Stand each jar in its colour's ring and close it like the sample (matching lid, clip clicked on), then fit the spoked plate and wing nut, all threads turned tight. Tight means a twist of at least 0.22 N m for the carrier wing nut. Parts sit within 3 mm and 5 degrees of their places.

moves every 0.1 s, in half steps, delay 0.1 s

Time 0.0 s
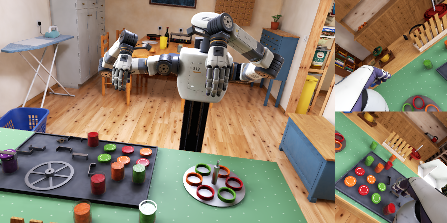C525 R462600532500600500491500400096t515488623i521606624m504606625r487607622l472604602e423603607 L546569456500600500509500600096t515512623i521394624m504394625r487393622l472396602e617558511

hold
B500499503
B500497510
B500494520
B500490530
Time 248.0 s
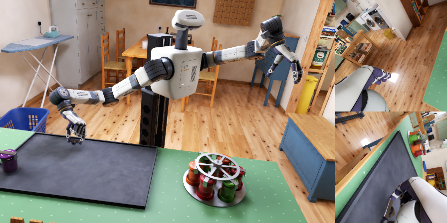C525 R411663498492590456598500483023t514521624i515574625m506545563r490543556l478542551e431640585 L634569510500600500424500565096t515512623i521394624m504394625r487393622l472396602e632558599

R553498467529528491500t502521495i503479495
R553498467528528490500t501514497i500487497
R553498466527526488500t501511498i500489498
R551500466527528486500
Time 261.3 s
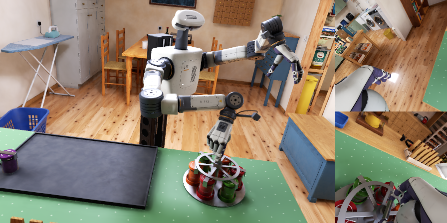C525 R566638452500600499450499414026t517518625i516574626m506545563r490543556l478542551e497599478 L634570510500600500424500565096t515512623i521394624m504394625r487393622l472396602e631558599

Rt499493500i500508500m500499503r500499502l500499501
Rm500500506r500497503l501497503
Rt498497500i499504500m500500506r500498506l501498505
Rm500500506r500499504
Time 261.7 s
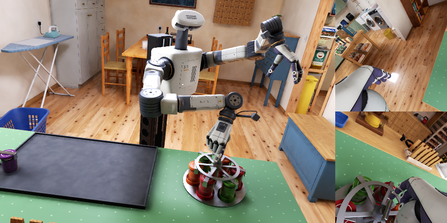C525 R566639452500600500450499414036t516511625i516581626m506544567r490541558l479539553e496598478 L634569510500600500424500565096t515512623i521394624m504394625r487393622l472396602e631558599

Rt499501500m500499505l500500502
R503498501r500500502l500500502
Rm500500502r500500502
Rr500500502
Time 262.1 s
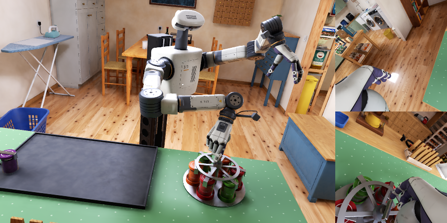C525 R566639453500600500450499413036t515512625i515582626m506543573r490540562l478539557e496598478 L634569510500600500424500565096t515512623i521394624m504394625r487393622l472396602e631558599

Rr500500502l501500502
Rr500500502
Rr500500502
R510504502l500500501
R526510504502500499500e526486499
R535510511e530480500
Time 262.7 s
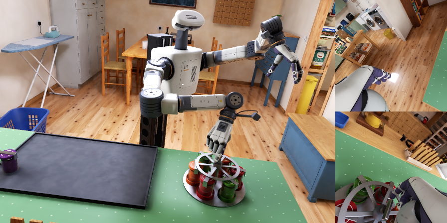C525 R568639453500600500450500413036t515512625i515582626m506544574r490540566l479539559e499598478 L634569510500600500424500565096t515512623i521394624m504394625r487393622l472396602e631558599

R530504517e526476499
R508500523500494500500e504476498
R478498514500486500500e468470497
R462500513500478500500e446476498
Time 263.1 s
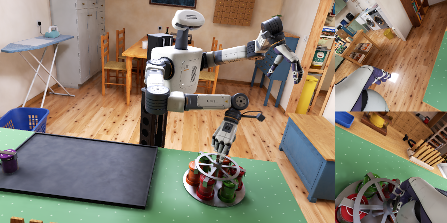C525 R572640456500600500451500413036t515512625i515582626m506544574r490540566l479539560e501594478 L635570510500600500424500565096t515512623i521394624m504394625r487393622l472396602e632558599

R458502523500474500500
R470500535500474500500i499499499
R487500541502474499500
R506500537502476499500i499496499
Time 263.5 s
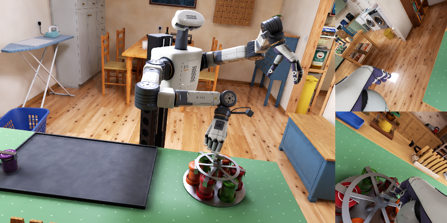C525 R565640460500600500467500406037t515512625i515584626m506544574r490540566l479539560e491591478 L634569510500600500424500565096t515512623i521394624m504394625r487393622l472396602e631558599

R522500530500474500500
R530500513500474500500i500494500
R531500495500474500500
R524500480500474500500i502495501
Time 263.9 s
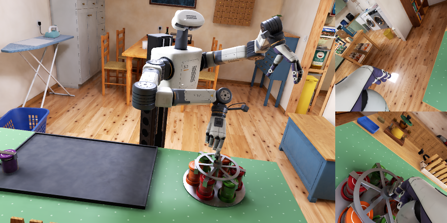C525 R568640466500600500484500401036t515512625i513583625m506544574r490540566l479539560e489591478 L634569510500600500424500565096t515512623i521394624m504394625r487393622l472396602e631558599

R513500466500474500500i502500501
R497502460500474500500
R478502460500474500500i501505500
R461500471500474500500i501506500
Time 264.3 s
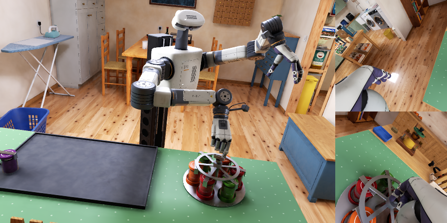C525 R571640461500600500503500400032t515512625i515575626m506544574r490540566l479539560e487591478 L635569510500600500424500565096t515512623i521394624m504394625r487393622l472396602e632558599

R450500485500476500500i500507500
R449500503500476500500i498504500
R456502520500476500500i498500500
R474502529500476500500i498497500
